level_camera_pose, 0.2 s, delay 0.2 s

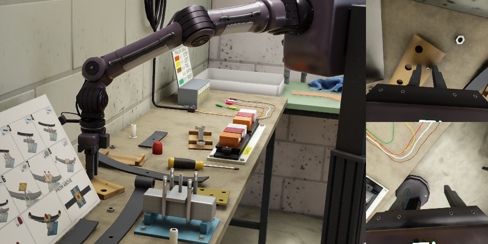R 475 441 2432, 1 100 0, 85 0 53, 79. L -224 574 1594, 0 100 0, 16 0 99, 24. Base. Camera 609, 1 25 97, 100 -5 0
R619610858501600500585500553079 L444644648500600500516500599024 B500500500

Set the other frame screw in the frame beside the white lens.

hold
